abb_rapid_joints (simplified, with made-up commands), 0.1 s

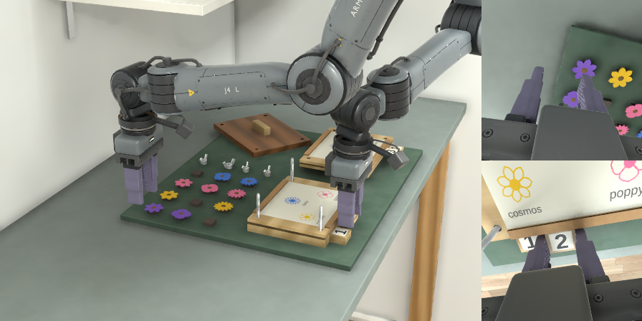R joints -2 3 -71 87 11 -83 60, 162 99 43, 0 0 -100, 1 -100 0, 33. L joints 17 0 -2 67 -6 -84 12, 525 220 74, 0 0 -100, 5 -100 0, 44. Torso joints 741. Base. Camera -207 1351 737, 39 -83 -41, -91 -42 -1
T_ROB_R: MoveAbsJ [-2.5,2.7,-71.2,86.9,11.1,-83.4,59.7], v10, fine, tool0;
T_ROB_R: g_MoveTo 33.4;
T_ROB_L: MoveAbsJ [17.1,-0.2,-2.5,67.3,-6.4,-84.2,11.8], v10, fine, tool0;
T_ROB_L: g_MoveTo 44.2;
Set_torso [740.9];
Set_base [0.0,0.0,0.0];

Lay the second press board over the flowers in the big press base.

T_ROB_R: MoveAbsJ [-2.4,2.7,-71.2,86.8,11.1,-83.3,59.7], v10, fine, tool0;
T_ROB_R: g_MoveTo 44.4;
Set_base [-0.1,-0.1,0.0];
